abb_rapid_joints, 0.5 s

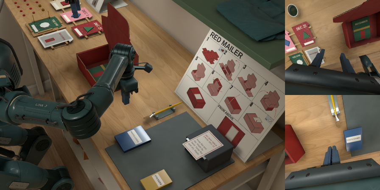R joints 119 59 -113 105 -75 89 -134, 440 -298 112, 0 0 -100, -6 -100 0, 2. L joints 121 38 -98 89 -69 98 -162, 483 187 228, 8 -1 -100, -55 -84 -4, 50. Torso joints 266. Base. Camera 16 -1075 965, 39 61 -68, 84 -54 0
T_ROB_R: MoveAbsJ [119.3,59.5,-112.8,104.9,-75.3,89.0,-134.0], vmax, fine, tool0;
T_ROB_R: g_MoveTo 1.9;
T_ROB_L: MoveAbsJ [120.6,38.5,-98.0,89.4,-69.5,98.3,-162.3], vmax, fine, tool0;
T_ROB_L: g_MoveTo 50.4;
Set_torso [266.0];
Set_base [0.0,0.0,0.0];

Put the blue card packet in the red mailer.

T_ROB_R: MoveAbsJ [118.5,73.7,-113.7,106.9,-81.5,91.1,-144.6], vmax, fine, tool0;
T_ROB_R: g_MoveTo 68.9;
T_ROB_L: MoveAbsJ [120.5,38.4,-98.0,89.4,-69.5,98.3,-162.3], vmax, fine, tool0;
